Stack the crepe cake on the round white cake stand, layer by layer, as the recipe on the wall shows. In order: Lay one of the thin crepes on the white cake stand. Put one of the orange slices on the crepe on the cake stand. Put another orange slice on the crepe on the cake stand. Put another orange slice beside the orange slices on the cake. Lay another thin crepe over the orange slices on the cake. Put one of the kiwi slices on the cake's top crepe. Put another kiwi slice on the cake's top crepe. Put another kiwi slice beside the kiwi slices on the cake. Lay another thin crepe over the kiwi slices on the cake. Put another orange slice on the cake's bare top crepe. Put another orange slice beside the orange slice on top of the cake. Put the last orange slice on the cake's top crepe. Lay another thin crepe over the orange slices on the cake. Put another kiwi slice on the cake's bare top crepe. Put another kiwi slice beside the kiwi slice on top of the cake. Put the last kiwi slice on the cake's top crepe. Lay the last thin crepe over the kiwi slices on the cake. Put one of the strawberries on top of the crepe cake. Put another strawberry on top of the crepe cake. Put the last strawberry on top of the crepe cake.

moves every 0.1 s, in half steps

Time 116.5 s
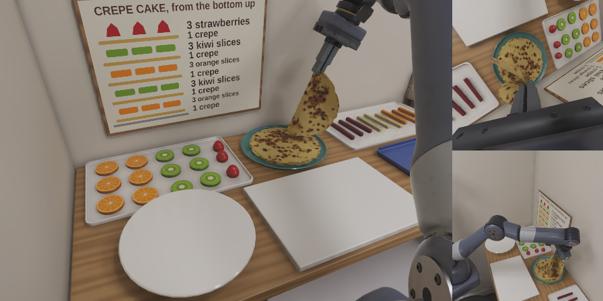C533 R555560429460591488413458475003e567505352

R487498478500492502500
R472496457500484502500
R463494451500480500500
R463496451500480500500
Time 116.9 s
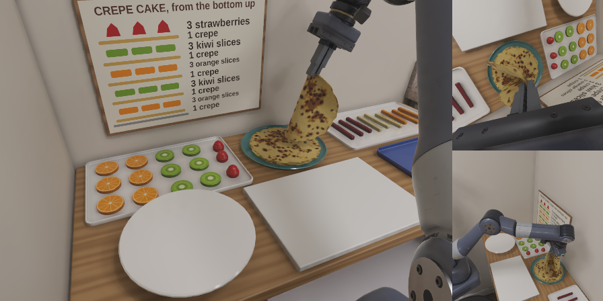C533 R550559423460591484416457467003e564499348

R462496447500478500500
R460496443500478500500
R458496441500476500500
R457494439500476500500
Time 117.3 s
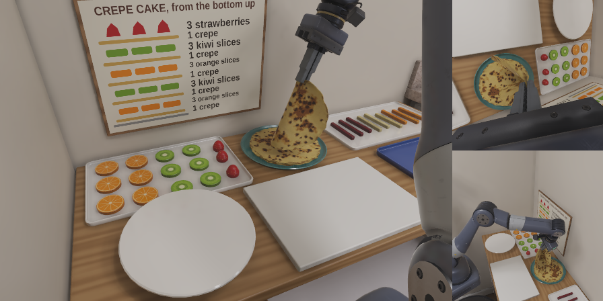C533 R540559409464591477424458451003e559491340

R455494436500474500500
R452496434500474500500
R450496432500472500500
R448496430500472500500
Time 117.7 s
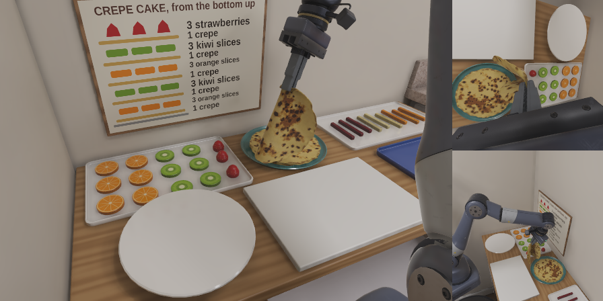C533 R531558396469591472433458438003e554484331

R446502429500476500500
R445510427500480500500
R446518429
R447522435
